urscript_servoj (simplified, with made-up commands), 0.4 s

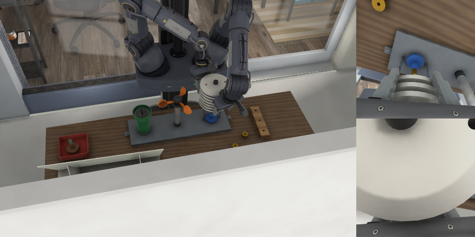R joints -35 30 19 113 -44 49 -115, 352 60 135, 29 9 -95, 29 -96 0, 56. L joints -27 43 -22 76 3 83 28, 482 100 134, -30 -9 -95, 30 -95 0, 56. Torso joints 483. Base. Camera 1418 -252 1262, -63 11 -77, 16 99 1
right: servoj([-0.6177, 0.5149, 0.3372, 1.9679, -0.7640, 0.8580, -2.0150])
right: rq_move(126)
left: servoj([-0.4784, 0.7562, -0.3759, 1.3194, 0.0600, 1.4457, 0.4943])
left: rq_move(126)
set_torso([0.483])
set_base([0.000, 0.000, 0.0000])

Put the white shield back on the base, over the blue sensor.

right: servoj([-0.6241, 0.5314, 0.3158, 1.9798, -0.8118, 0.8105, -1.9795])
right: rq_move(127)
left: servoj([-0.4705, 0.7711, -0.3682, 1.3354, 0.0732, 1.4407, 0.4918])
left: rq_move(127)
set_base([0.000, 0.000, -0.0001])
